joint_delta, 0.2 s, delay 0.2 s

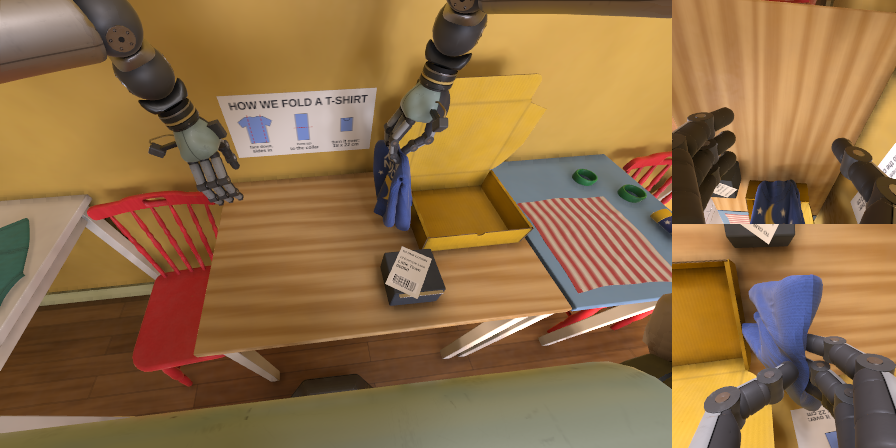R joints 128 31 -128 87 -68 38 52, 595 -215 259, 0 14 -99, -2 99 14, 0, tips 0 4 138, 23 25 146, 0 16 150, -23 24 147. L joints 117 38 -113 92 -71 29 -33, 581 184 223, 0 -24 -97, 100 1 0, 90, tips 0 54 145, 23 -53 146, 0 -53 147, -23 -53 147. Torso joints 685. Base. Head -6 53. Camera 130 -7 623, 60 -6 -80, -10 -99 0

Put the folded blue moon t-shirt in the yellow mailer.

R497555476491508502441500t500514489i500500500m500473488r500500500 Lt500500500i500501500m500500500r500500500 B500500500 E500500
